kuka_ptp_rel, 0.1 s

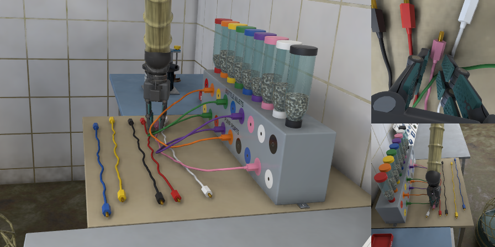R joints 101 9 37 93 -78 -36 6, 715 18 26, 2 5 -100, 92 -39 0, 24. Torso joints 807. Base. Camera 327 -1335 503, 32 89 -32, 94 -32 5

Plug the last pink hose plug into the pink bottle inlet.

PTP_REL {A1 0.06, A2 -0.10, A3 -0.08, A4 0.03, A5 -0.11, A6 0.06, A7 0.20}
GRIP(16.1)
